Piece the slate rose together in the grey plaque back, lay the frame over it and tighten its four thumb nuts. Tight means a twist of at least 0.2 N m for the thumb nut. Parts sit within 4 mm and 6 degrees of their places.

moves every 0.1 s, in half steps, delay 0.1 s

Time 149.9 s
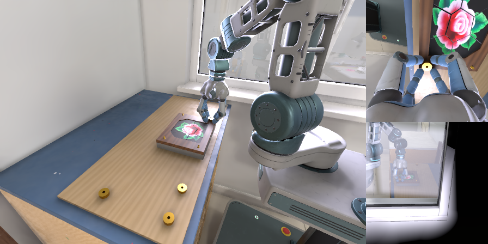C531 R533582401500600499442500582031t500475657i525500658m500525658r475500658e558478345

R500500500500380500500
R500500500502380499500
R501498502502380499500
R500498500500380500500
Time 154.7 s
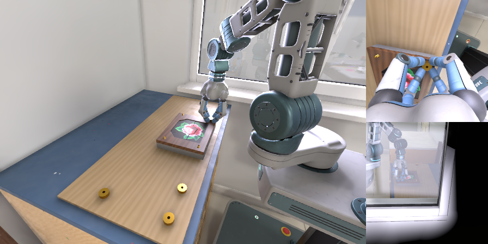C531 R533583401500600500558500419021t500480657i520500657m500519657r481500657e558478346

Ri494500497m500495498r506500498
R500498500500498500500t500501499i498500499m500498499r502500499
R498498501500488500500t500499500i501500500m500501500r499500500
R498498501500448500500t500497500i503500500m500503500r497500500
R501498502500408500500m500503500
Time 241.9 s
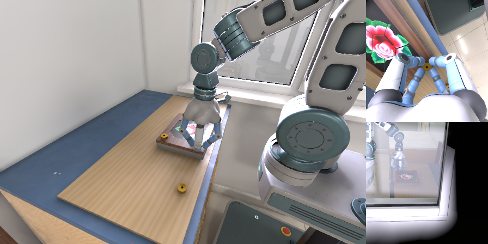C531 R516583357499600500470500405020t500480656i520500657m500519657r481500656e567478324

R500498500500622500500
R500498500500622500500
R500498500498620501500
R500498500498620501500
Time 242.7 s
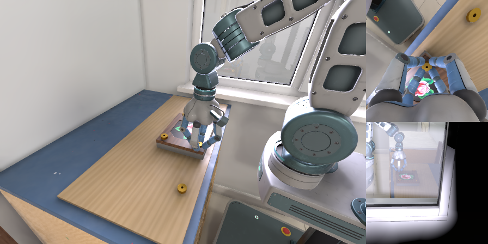C531 R516583357500600500418500557020t500480656i520500657m500519657r481500656e567478324

R500498500498620501500
R500500500498622501500
R499498498500622500500
R499498498500620500500
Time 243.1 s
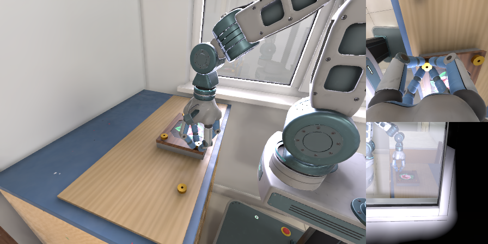C531 R517583357500600500493500600020t500480656i520500657m500519657r481500656e567478324

R498498501500620500500
R498498501500620500500
R498500501500620500500
R500498500500620500500
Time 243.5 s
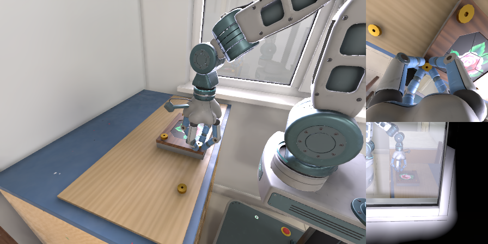C531 R517583357500600500572500569020t500480656i520500656m500520657r480500656e566478324

R500498500500620500500
R498500501500622500500
R498498501500614500500t500505498i490499495r509499496
R500498500500572500500i490499495r509499496
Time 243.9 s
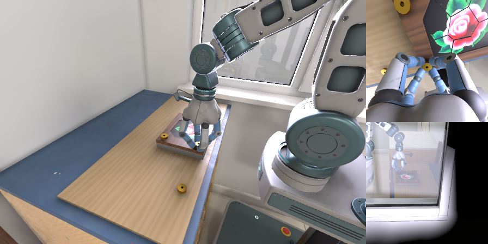C531 R516583357500600499600500499020t500480656i520500656m500520657r481500656e566478323

Ri490499495r509499496
Ri490499495r509499496
R498498501500500500500t500503499i494499497m500494497r505499498
Ri494499497r505499498
Ri494499497r505499498
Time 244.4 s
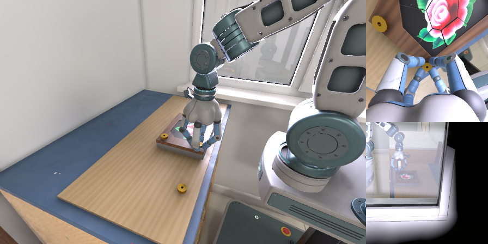C531 R516583357500600499595500468021t500480656i520500657m500520657r480500656e566478323

Ri495499498m500495498r504499498
R500498500501498502500t500501499i498500499m500498499r501500499
R500498500501488502500t500499500i501500500m500501500r499500500
R500498500500448500500t500497500i503500500m500503500r497500500
R500498500500406500500r498500500
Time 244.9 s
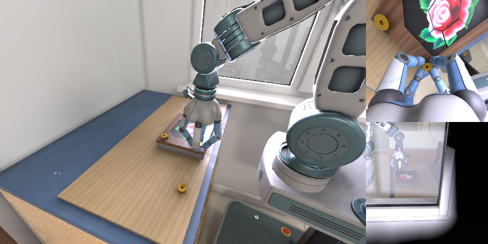C531 R516582357500600500599500483024t500479656i522500657m500522657r479500657e567478323

R500500500500384500500
R500500500500380500500e498502496
R500500500500380500500t500499500i501500500m500501500r498500500
R502500499500380500500
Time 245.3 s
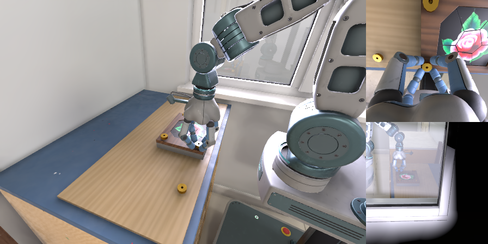C531 R516582356500600499577501564028t500477656i524500657m500524657r477500657e566478323

R501500502501380502500t500499501r498500501
R500500500500380500500t500499501i501500501m500501501
R502498499502378499500t500499501
R500500500500378500500m500501500
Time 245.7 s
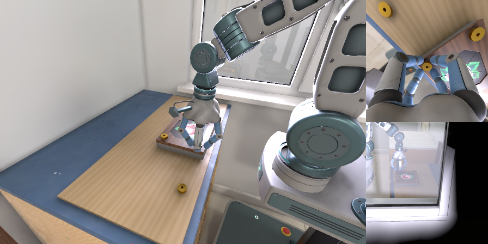C531 R516582356500600500499500600030t500475657i525500657m500525658r475500657e567478323

R500500500500380500500t500499500
R500500500500380500500
R500500500500380500500
R501500502500380500500e497500497
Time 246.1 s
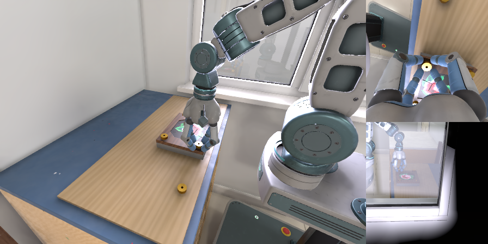C531 R516582356500600500422500563032t500474657i525500658m500525657r475500658e567478324

R500500500500380500500
R502500499500380500500
R499500503500380500500
R498500501501378502500
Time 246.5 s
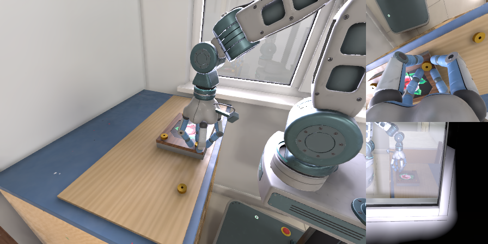C531 R516582357500600499402500480032t500474657i525500658m500525657r475500658e567478324

R499500498501378502500
R500500500502380499500
R500500500502380499500
R500500500500380500500
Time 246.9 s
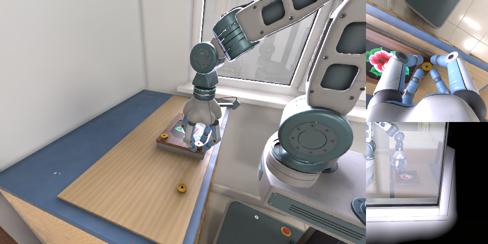C531 R516582357500600500454500411032t500474657i525500658m500525657r475500658e567477324

R500500500500380500500
R501500502500380500500e501500497
R503500501500380500500
R502498499501388502500
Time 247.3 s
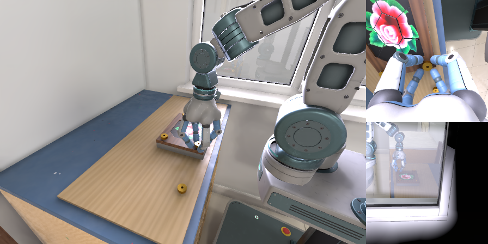C531 R517582356500600499539499408032t500474657i525500658m500525657r475500658e567478325

R498498501501428502500
R500500500500472500500
hold
hold
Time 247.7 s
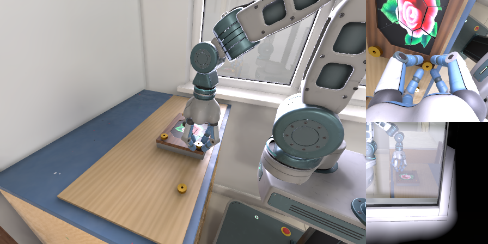C531 R516582356500600500567500425032t500474657i525500658m500525657r475500658e568478325

R501500502500504500500t500505500i494500500m500495500r505500500
hold
R500500500500504500500t500505500r505500500
R500502500500512500500t500501500i497500499r502500499
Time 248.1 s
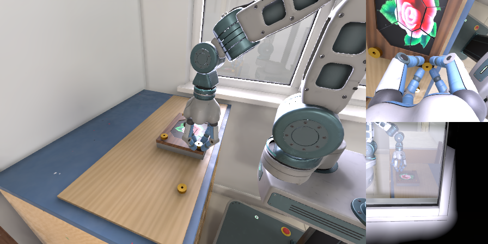C531 R516582357500600500565500424024t500479657i521500658m500522657r479500658e568478325

R500502500500552500500t500503498i493500496m500494497r506500497
R500500500500596500500t500504497i491500495m500492496r508500496
R500500500500616500500r508500496
R500500500500620500500t500505498i490500496m500492496r509500496
